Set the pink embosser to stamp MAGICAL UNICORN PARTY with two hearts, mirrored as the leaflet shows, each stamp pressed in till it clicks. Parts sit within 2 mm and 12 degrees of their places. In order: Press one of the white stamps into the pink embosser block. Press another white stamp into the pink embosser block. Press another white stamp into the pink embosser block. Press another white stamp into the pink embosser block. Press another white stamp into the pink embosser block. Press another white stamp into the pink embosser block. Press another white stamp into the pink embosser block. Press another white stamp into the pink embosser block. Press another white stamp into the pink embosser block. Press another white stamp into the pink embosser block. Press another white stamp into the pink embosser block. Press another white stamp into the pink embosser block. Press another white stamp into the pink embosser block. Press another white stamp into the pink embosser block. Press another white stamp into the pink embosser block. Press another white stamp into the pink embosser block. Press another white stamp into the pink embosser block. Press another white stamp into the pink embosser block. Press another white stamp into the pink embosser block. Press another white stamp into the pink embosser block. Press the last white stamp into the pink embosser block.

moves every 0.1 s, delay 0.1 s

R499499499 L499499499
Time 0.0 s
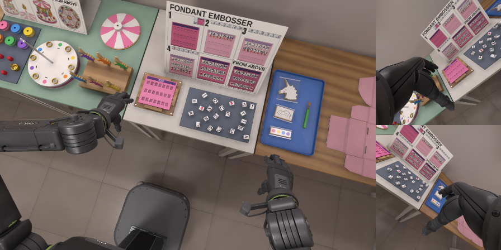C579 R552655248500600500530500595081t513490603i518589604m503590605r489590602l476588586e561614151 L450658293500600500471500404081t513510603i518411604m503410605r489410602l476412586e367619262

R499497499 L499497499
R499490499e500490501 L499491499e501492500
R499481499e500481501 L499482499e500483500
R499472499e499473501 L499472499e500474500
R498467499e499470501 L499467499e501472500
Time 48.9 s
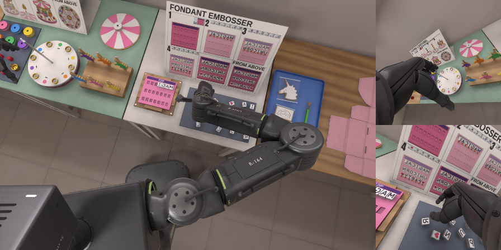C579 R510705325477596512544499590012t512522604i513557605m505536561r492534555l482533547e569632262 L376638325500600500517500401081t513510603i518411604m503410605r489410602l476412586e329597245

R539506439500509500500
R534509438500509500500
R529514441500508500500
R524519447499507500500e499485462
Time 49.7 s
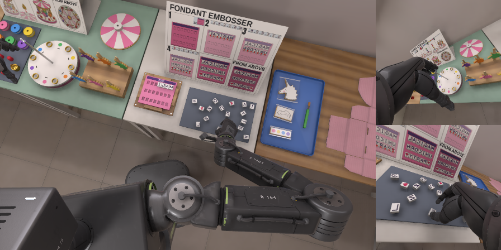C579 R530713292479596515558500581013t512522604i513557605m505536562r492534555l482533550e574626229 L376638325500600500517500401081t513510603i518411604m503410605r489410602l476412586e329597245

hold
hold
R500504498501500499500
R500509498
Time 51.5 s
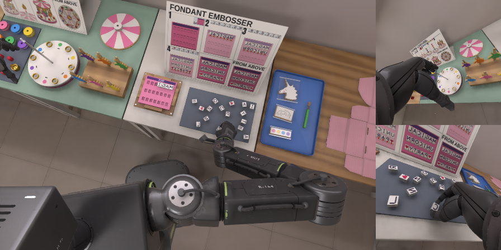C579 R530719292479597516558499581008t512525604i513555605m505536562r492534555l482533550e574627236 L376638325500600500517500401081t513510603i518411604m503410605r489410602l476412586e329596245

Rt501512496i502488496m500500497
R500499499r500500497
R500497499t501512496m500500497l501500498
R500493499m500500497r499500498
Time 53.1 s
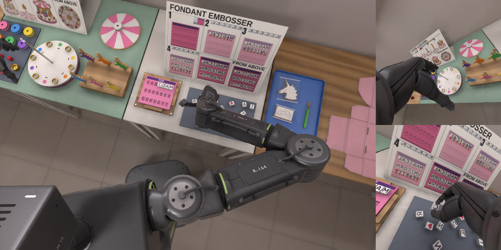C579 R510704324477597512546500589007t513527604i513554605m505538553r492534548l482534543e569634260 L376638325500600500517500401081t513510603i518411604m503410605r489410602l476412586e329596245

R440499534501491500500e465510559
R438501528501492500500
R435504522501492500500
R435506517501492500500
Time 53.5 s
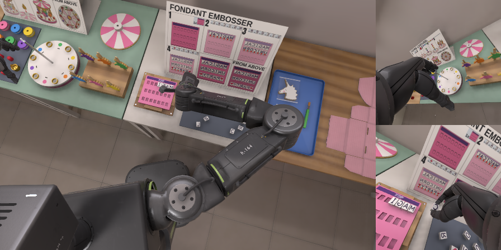C579 R490703336477597510537500593007t512526604i513554605m505538553r491535547l482535543e558637280 L376638325500600500517500401081t513510603i518411604m503410605r489410602l476412586e329597245

R438510513501492500500
R446513510501493500500e458512533
R461516506
R476517503500497501500
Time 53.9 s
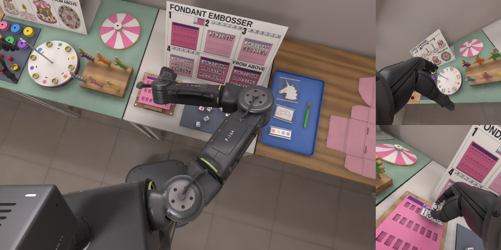C579 R467707342476597508527499596007t512526604i513553605m505538553r491535547l482535543e540643296 L376638325500600500517500401081t513510603i518411604m503410605r489410602l476412586e329597245

R490514500500499501500
R497510499
hold
hold
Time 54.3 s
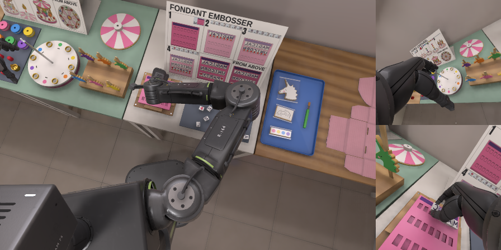C579 R463711342475597507526500597007t512526604i513553605m505538553r491535547l482535543e538645297 L376638325500600500517500401081t513510603i518411604m503410605r489410602l476412586e329597245

hold
hold
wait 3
R501502499500501499500
R501505498500502499500
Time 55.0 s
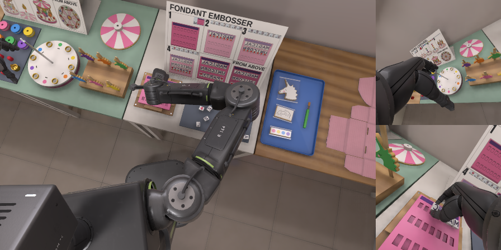C579 R463712342475597507526499597007t512526604i513553605m505538553r491535547l482535543e538645297 L376638325500600500517500401081t513510603i518411604m503410605r489410602l476412586e329597245

R501507498500502499500
R501508498
R501508499
R501508499
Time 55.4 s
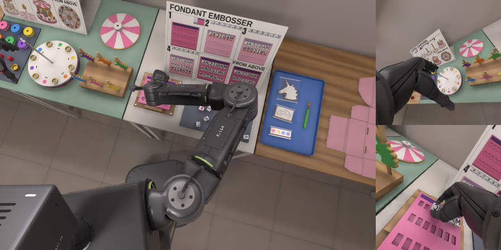C579 R463715342476597508528499596007t512526604i513553605m505538553r491535547l482535543e537647297 L376638325500600500517500401081t513510603i518411604m503410605r489410602l476412586e329597245

R500507499
R500505499
R500503499
hold
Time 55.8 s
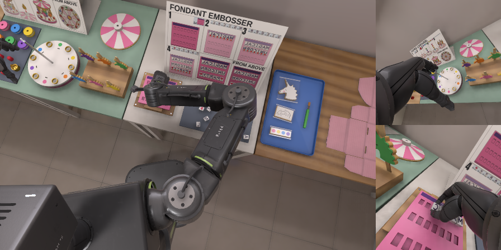C579 R464717342476597508528499596007t512526604i513553605m505538553r491535547l482535543e536648297 L376638325500600500517500401081t513510603i518411604m503410605r489410602l476412586e329597245

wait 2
Rt501509498i501492498r500501500
R500500499t500503499i500497499
R500499499t500499500i500501500r500499500
R500498499t500499500i500501500r500499500
R500495499t500499500i500501500
R502491499t500499500
R509483497500500499500
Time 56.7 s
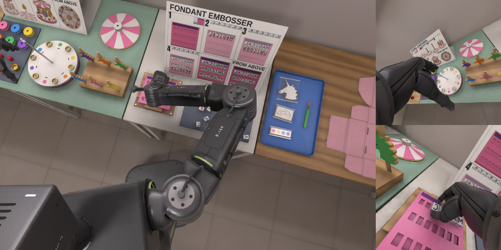C579 R463716342476597508528499596010t512524604i513556605m505538553r491535547l482535543e536648297 L376638325500600500517500401081t513510603i518411604m503410605r489410602l476412586e329597245

R520477494500498498500e520483491
R538476490499496497500t500499500m500499504r500499503l500499501e533477481
R553480486499494496500t500498500i500501500m500500505l500498504
R564485483498493496500m500499507r500499506l500499503
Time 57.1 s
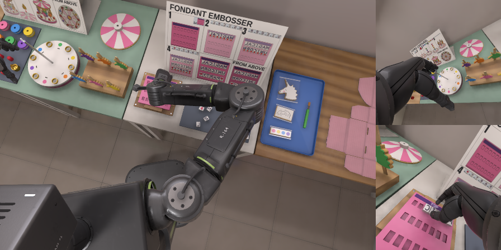C579 R469710340478597507526499597010t512524604i513556605m505537553r491535547l482535543e542643294 L376638325500600500517500401081t513510603i518411604m503410605r489410602l476412586e329597245

R568489481498493495500l501499505
R569492481499493495500m500500504
R569495481499493495500r500500502l501499503
R569496481499492495500m500500502r500500502
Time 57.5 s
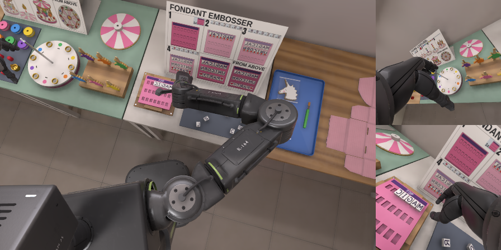C579 R491706335483598504518499598012t512522604i513557605m505536560r492533553l482533548e559637279 L376638325500600500517500401081t513510603i518411604m503410605r489410602l476412586e329597245

R569498482499492495500l500500501
R569499481499492494500l500500501
R569500481499493494500
R569502481499493494500
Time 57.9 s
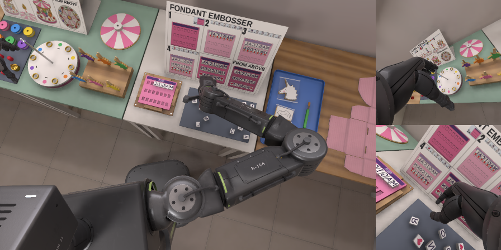C579 R514705330488599502509499600012t512522604i513557605m506536562r492533555l482533549e570632259 L376638325500600500517500401081t513510603i518411604m503410605r489410602l476412586e329597245

R569503482499493495500
R569505482500493495500e506491457
R568507482500493495500e504492463
R564513482500493494500e502494473
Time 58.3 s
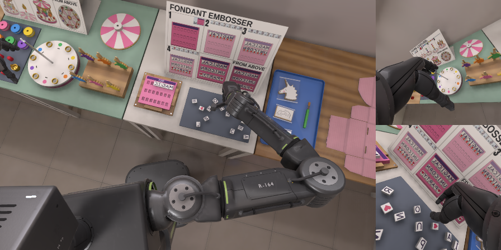C579 R537706324494600500501500600012t512522604i513557605m506536562r492533555l482533550e574628242 L376638325500600500517500401081t513510603i518411604m503410605r489410602l476412586e329597245

R556518485500494495500e500495485
R538519489500496496500
R520515494
hold
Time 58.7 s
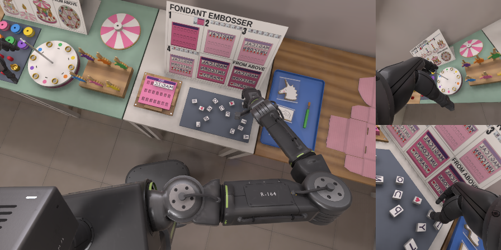C579 R556712319499600500494500600012t512522604i513557605m506536562r492533555l482533550e574627235 L376638325500600500517500401081t513510603i518411604m503410605r489410602l476412586e329597245

R501503499
hold
hold
hold
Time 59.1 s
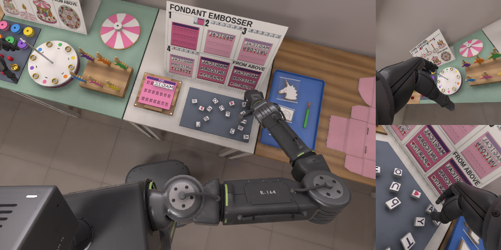C579 R558714319500600500493500600012t512522604i513557605m506536562r492533555l482533550e574627236 L376638325500600500517500401081t513510603i518411604m503410605r489410602l476412586e329597245

hold
R499499499
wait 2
R498504499500499500500
R498508500
R498511500
